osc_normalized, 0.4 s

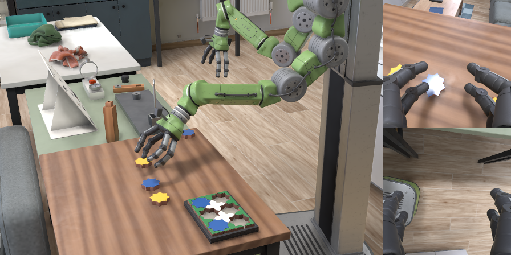R 334 -381 129, 19 -8 -98, 27 -95 13, 126, tips 18 -74 147, 18 74 147, -18 74 147, -18 -74 147. L 673 327 91, 69 34 -63, 45 -90 0, 58, tips 18 37 146, 18 -37 146, -18 -37 147, -18 37 146. Base. Camera 729 1825 852, -12 -90 -41, -99 14 -3

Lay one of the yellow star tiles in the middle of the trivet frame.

[0.000, -0.002, -0.001, 0.000, 0.000, 0.000, -1.00, 0.000, 0.000, 0.000, 0.000, 0.000, 0.000, 0.000, 0.000, 0.000, 0.000, 0.000, 0.000, 0.097, -0.525, -0.068, 0.011, 0.014, -0.348, 0.08, 0.000, 0.000, 0.000, 0.000, 0.000, 0.000, 0.000, 0.000, 0.000, 0.000, 0.000, 0.000, 0.000, 0.000, 0.000]
